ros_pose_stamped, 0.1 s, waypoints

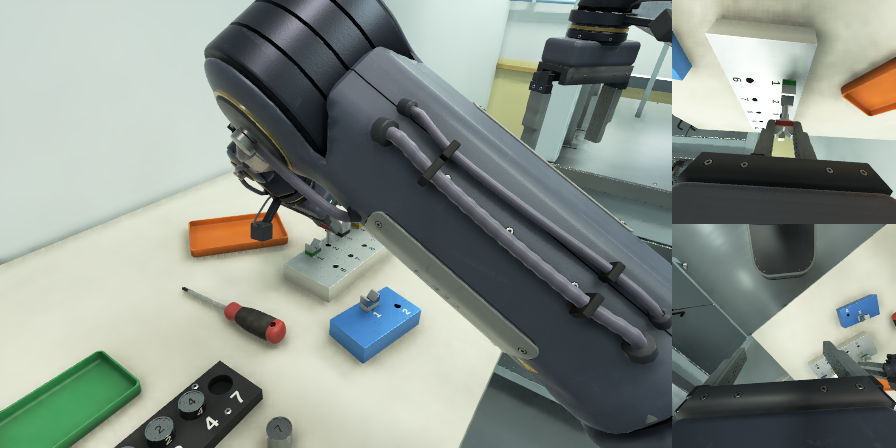R 445 -26 277, 0 0 -100, 0 100 0, 110. L 637 235 81, 32 -56 -77, 87 50 0, 24. Camera 56 470 444, 79 -34 -50, -37 -93 4
right_pose: {position: {x: 0.4449, y: -0.0265, z: 0.2769}, orientation: {x: 0.000, y: -1.000, z: 0.001, w: 0.001}}
right_gripper: {position: 0.1100}
left_pose: {position: {x: 0.6374, y: 0.2355, z: 0.0808}, orientation: {x: 0.471, y: 0.814, z: -0.172, w: 0.293}}
left_gripper: {position: 0.0242}

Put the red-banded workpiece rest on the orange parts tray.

right_pose: {position: {x: 0.4446, y: -0.0264, z: 0.2769}, orientation: {x: 0.000, y: -1.000, z: 0.000, w: 0.001}}
left_pose: {position: {x: 0.6474, y: 0.2498, z: 0.1117}, orientation: {x: 0.538, y: 0.801, z: -0.132, w: 0.226}}
left_gripper: {position: 0.0005}
